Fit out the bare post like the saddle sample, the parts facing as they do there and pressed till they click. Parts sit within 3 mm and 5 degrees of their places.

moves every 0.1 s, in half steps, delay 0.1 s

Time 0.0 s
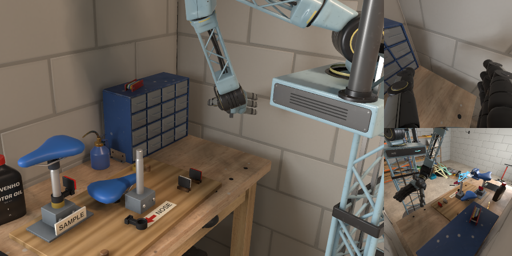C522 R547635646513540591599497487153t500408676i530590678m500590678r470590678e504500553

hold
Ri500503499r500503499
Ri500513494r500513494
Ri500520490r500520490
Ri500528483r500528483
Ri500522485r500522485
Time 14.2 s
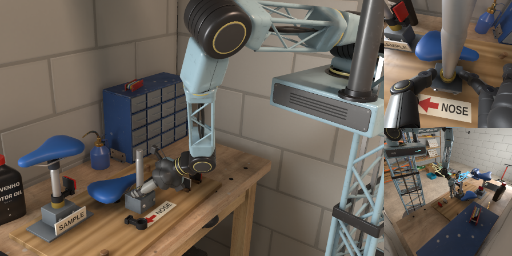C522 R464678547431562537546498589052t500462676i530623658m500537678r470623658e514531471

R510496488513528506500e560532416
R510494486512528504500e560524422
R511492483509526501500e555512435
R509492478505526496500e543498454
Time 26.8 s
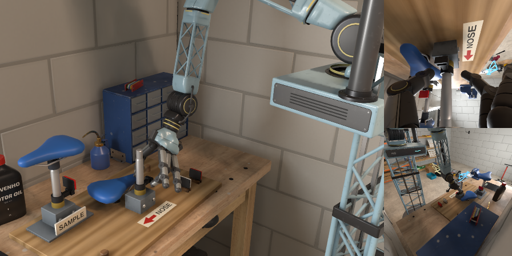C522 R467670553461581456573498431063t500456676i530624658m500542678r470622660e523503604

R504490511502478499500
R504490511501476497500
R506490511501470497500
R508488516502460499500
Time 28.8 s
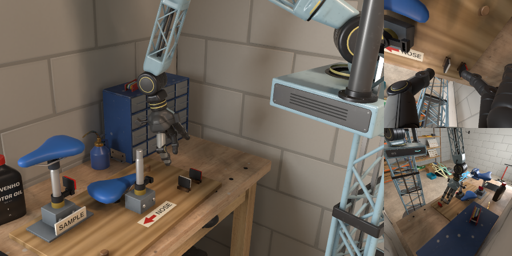C522 R487663582523597498520497598063t500456676i530624657m500542678r470622659e511489562

R539516524500432530500
R536516521496436529500
R534516522493440526500
R533516520489446523500
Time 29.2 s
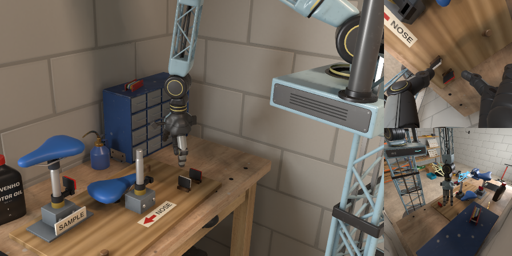C522 R494667587500600505470496595063t500456676i530624657m500542678r470622659e516485573

R530516519488452519500
R528516517487456518500e556520622
R527516515487462518500e560524614
R529516515486466514500e562528609
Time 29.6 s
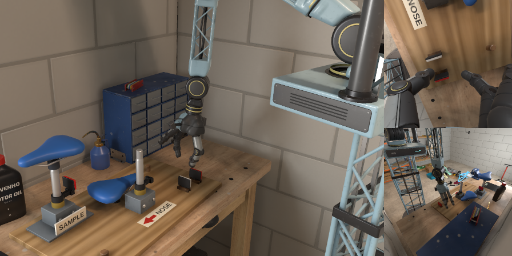C522 R500670591486599495438495578063t500456676i530624657m500542678r470622659e526487596

R532518516487470511500e568532607
R533518515488472509500e574536607
R537522514490480508500e555534580
R536522510e529526545
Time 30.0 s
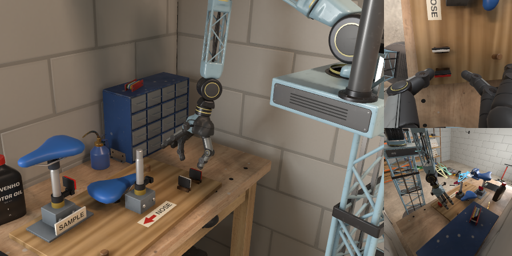C522 R506674593480596482421495562063t500456676i530624657m500542678r470622659e539493617

R525516504498498501500e511516519
R509506501e505506507
Re501502502
hold
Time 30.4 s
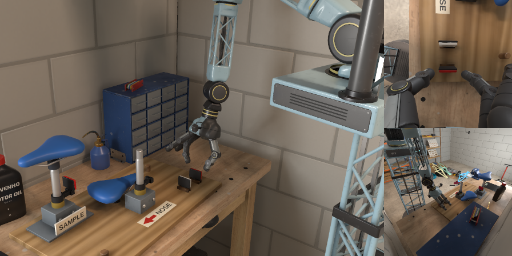C522 R511677595479596479419495558063t500456676i530624657m500542678r470622659e542497622

R500502500
R496512495500498500500
R490524491
R490532491500498500500
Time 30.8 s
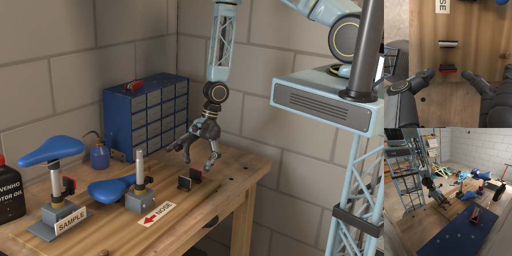C522 R511678594479596479419495558063t500456676i530624657m500542678r470622659e542498622

R493534494500498500500t500501500m500499500r500503498
R499534496t500505500m500495500e472532489
R500532500
R500522500500498500500t500505500m500495500
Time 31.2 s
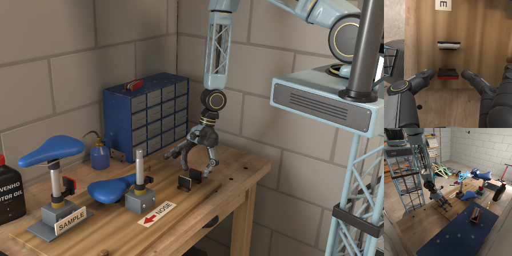C522 R509685593480595478418495557061t500457676i530624657m500541678r470623658e536504621

Rt500505500m500495500
Rt500505500m500495500
Rt500505500m500495500
Rt500502500m500496499
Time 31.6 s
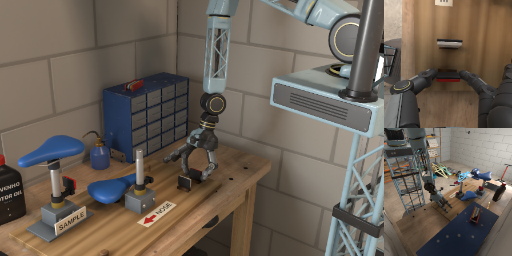C522 R510688593480595478417495556050t500462676i530624657m500536678r470624657e535507621

Rt500509498i500496504m500485496r500495504
Rt500516496i500493506m500474492r500493506
Rt500519494i500493506m500471490r500492506
Rt500521494i500492506m500471490r500492506
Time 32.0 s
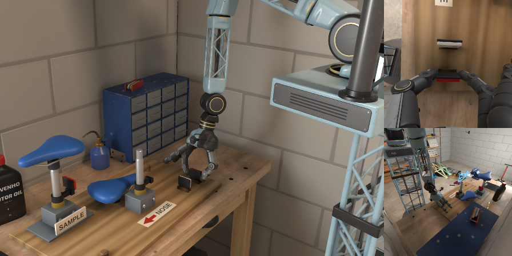C522 R509688593480595478417495556047t500463676i530621660m500533677r470621660e535507621

Ri500492506m500471491r500492506
R500498500i500492506r500492505
R500482500i500492505r500492505
R500466500i500493505r500492505
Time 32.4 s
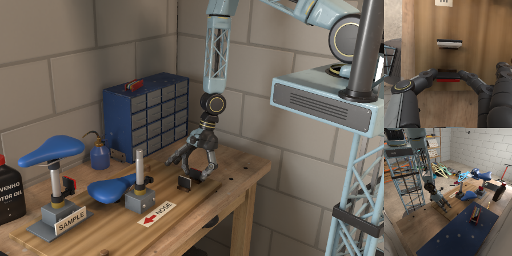C522 R509688593480595478417495556046t500464675i530612667m500533677r470611667e535507621

R497458497i500495503r500492505
R493458494i500496502r500492504
R477450485502500499500i500499500r500491504
R461442470i500498501r500493503
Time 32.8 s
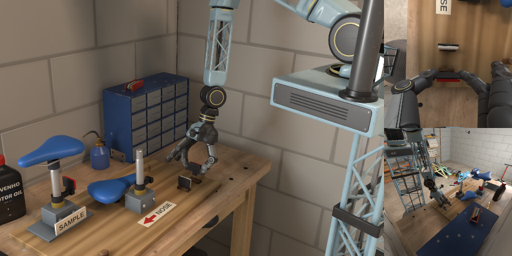C522 R508680592480595478417495556046t500464675i530604672m500533678r470602673e539500621

R439440452503500497500i500496502
R424444441505500496500
R415454432505498496500
R413464426i500497501
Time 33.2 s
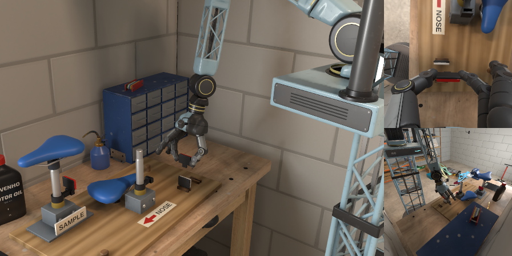C522 R497668583481596481417495556046t500464675i530601674m500533678r470595676e536489611

R416470431502500499500
R426474440i500497501
R443482451i500497501
R461490465
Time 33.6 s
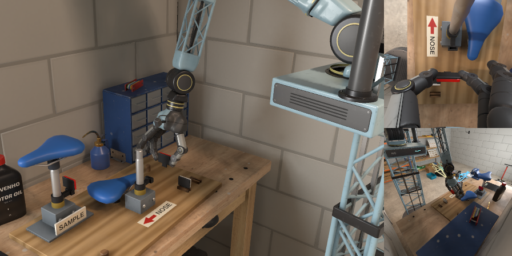C522 R478660568483597483417495556046t500464675i530597675m500533678r470595676e528485598

R479496484
R494498496
hold
hold
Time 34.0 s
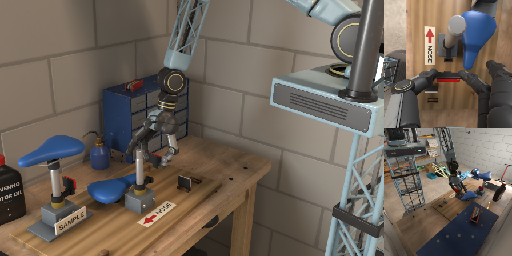C522 R474660564483597483417495556046t500464675i530595676m500533678r470595676e527486596

R493500492e498506501
R484502480500498500500
R480504475502498499500
R480504475502498499500
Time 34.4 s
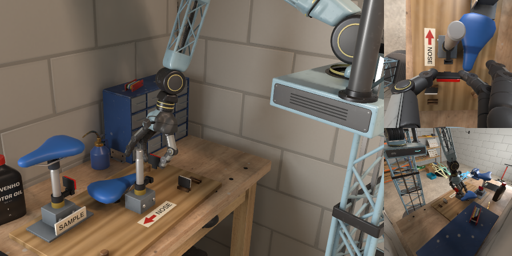C522 R472660563483597482417495555046t500464675i530595676m500533678r470595676e526487596

R482508481502498499500
R486512486502496499500
R493514494
R499514496
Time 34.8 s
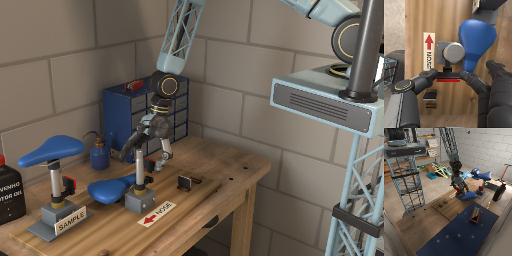C522 R469662558484597483416495554046t500464675i530595676m500533678r470595676e522489591

R502514499
R501512502
R501512502
R500512500
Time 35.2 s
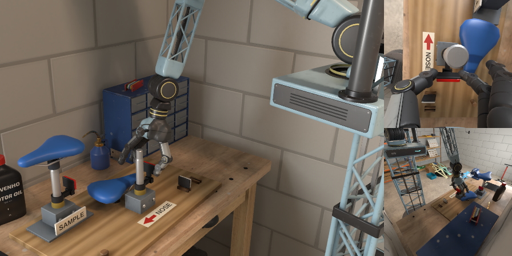C522 R468665558484597484415495553046t500464675i530595676m500533678r470595676e520491590

hold
hold
hold
hold
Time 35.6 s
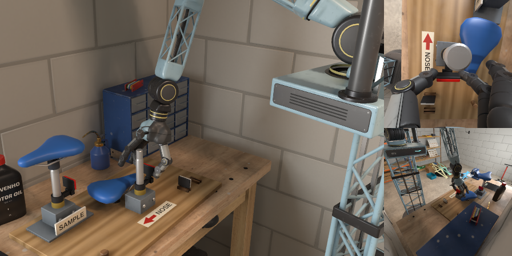C522 R468666558484597484415495553046t500464675i530595676m500533678r470595676e520492590

R500506500t500529490i500501500m500457482r500501500
R500514500t500536486m500448475
R500516500t500536485m500448474
R500516500t500537485i500499500m500447474r500499501
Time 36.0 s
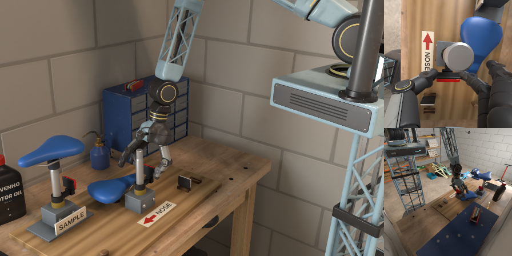C522 R468668558484597484415495553045t500465675i530596676m500533677r470596675e519493590

R501516502
R501520502
R500520500
hold
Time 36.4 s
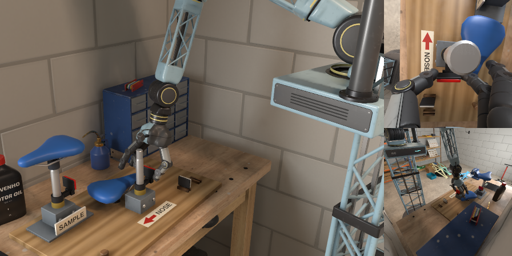C522 R468669558484597483415495553045t500466675i530595676m500533677r470595676e518494589

hold
R499512503
R499506503
R498502501
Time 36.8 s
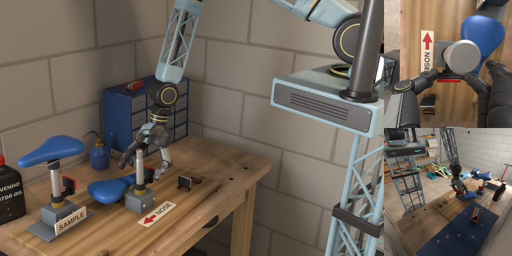C522 R468669558484597483415495553045t500466675i530595676m500534677r470595676e518494589

R498496501
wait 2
Rt500527491m500457483
R500500500t500510498m500484497
Rt500499500m500500501
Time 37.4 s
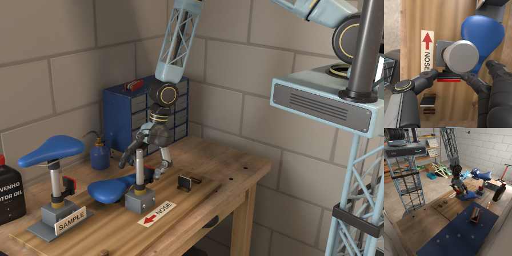C522 R468669558484597484415495553045t500466675i530595676m500534678r470595676e518494589

Rm500501500
hold
Rt500500499m500500499
Rt500498500m500502500
Rt500493500i500510495m500506500r500510495
Rt500491501i500517491m500508500r500517491
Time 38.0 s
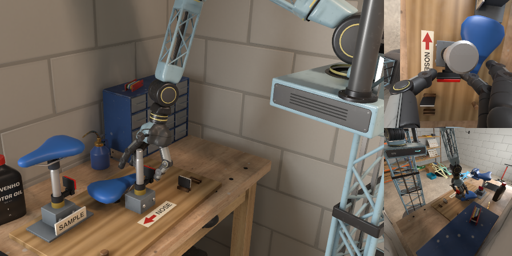C522 R468669558484597484415495553052t500462675i530595676m500537678r470595676e518494589

Rt500493501i500517490m500505500r500517490
Rt500497501i500516489r500515490
R502494506t500498500i500513490m500502500r500512491
R510482515t500495500i500510493m500505500r500511491
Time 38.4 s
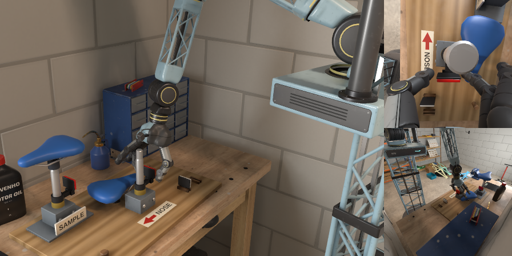C522 R468668558484597484415495553065t500455676i530617662m500543678r470617663e519493589

R514462525t500492500i500506495m500508500
R516440532t500489500i500503497m500510500
R508422533499502498500t500488500m500511500r500502498
R495410526497504499500t500488500i500503497m500512500e567454554
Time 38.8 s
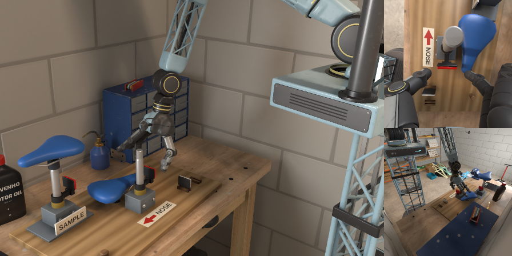C522 R471659564484597484416495553082t500447676i530620661m500551678r470624658e524488594

R477406513496506500500t500488500i500503497m500512500e566460550
R458410501494508502500t500488500i500503497m500512500e553470538
R443420489494508502500t500487500m500512500e533484524
R428434478494510500500t500487500i500503497m500511500
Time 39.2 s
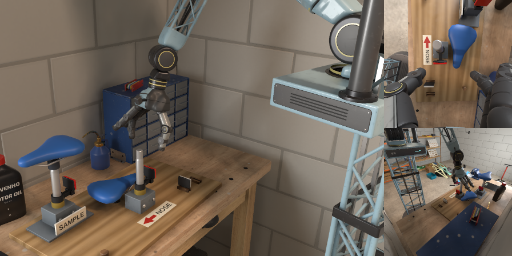C522 R464639566482597482418495558110t500433676i530618663m500566678r470624657e537478603

R417452471492510501500t500487500i500503497m500511500
R413472466493510503500t500488500m500511500
R414500464493512505500t500491500
R419528460493512505500
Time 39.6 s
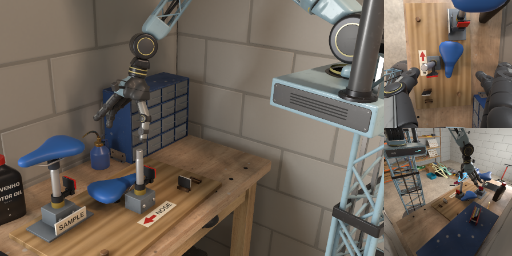C522 R447631559480596479423498564139t500418676i530616665m500580678r470625657e536479603

R432558461495508504500i500506495m500501500e442566483
R449580468497504503500e444570481
R469592475499502503500e447570477
R486598480i500505496
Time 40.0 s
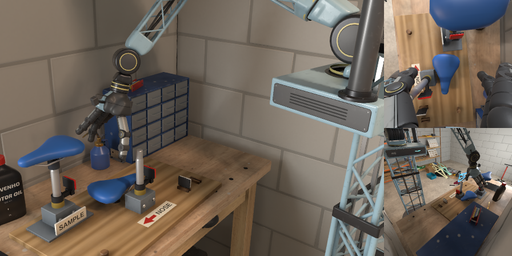C522 R434644552478595477426499568145t500415676i530618663m500583678r470625657e525492599

R497598486i500505496
R501590491i500505496
R505572496i500504496
R504550499
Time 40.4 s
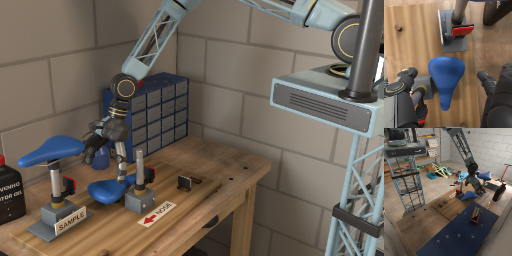C522 R432664549477595477427499568145t500415676i530622659m500583678r470625657e516507595

R502530499
hold
hold
hold
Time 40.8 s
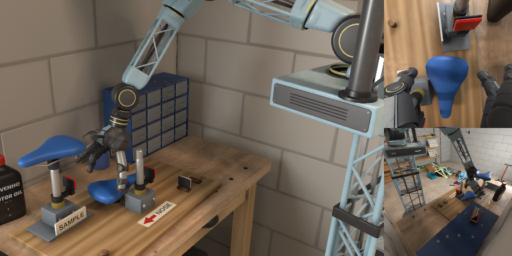C522 R433669549477595477427499568145t500415676i530624657m500583678r470625657e513512594

hold
hold
R500516500
R500532500
R502540499
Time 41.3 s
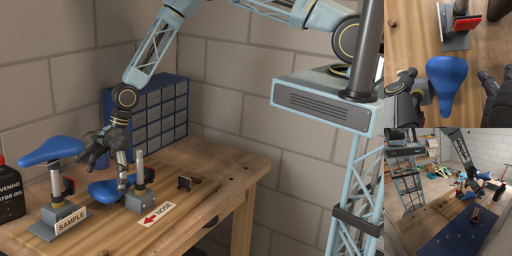C522 R433670549477595477427498568145t500415676i530624657m500583678r470625657e513512593

R500538500t500502500m500499500
R500536500500498500500t500505500m500496500
R500532500
R500522500m500496500
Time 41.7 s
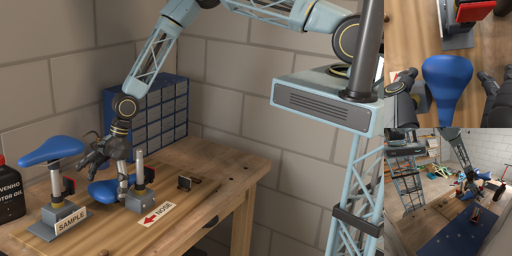C522 R433678548477595477426499567142t500417676i530624657m500581678r470625657e511519593

Rt500502500m500496500
Rt500502500m500496500
Rt500503499m500496499
Rt500503499m500496499
